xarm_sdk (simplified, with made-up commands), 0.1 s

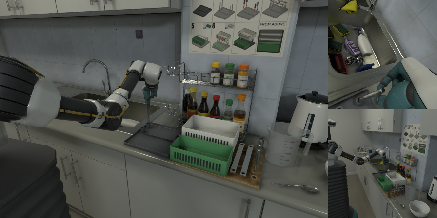R 687 -186 991, 4 2 -100, 87 50 4, 1, tips 15 34 124, 16 56 126, 6 45 63, -10 43 56, -22 42 51. Base. Camera -233 -574 1376, 88 29 -38, 31 -95 -1
arm.set_servo_cartesian([686.6, -186.2, 991.2, 177.5, 0.2, 119.9])
arm.set_gripper_position(10)
arm.move_thumb(15.1, 34.4, 124.2)
arm.move_index(16.0, 55.8, 125.5)
arm.move_middle(6.2, 45.1, 63.0)
arm.move_ring(-10.1, 43.1, 56.0)
arm.move_little(-21.9, 42.0, 51.2)
base.move(0.0, 0.0, 0.0)

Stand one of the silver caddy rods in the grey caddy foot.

arm.set_servo_cartesian([686.8, -185.6, 985.3, 177.6, 0.2, 120.0])
arm.set_gripper_position(0)
arm.move_thumb(16.2, 44.1, 121.4)
arm.move_index(17.3, 46.7, 122.4)
arm.move_middle(6.2, 45.0, 62.8)
arm.move_ring(-10.3, 43.3, 55.8)
arm.move_little(-21.0, 41.1, 51.0)
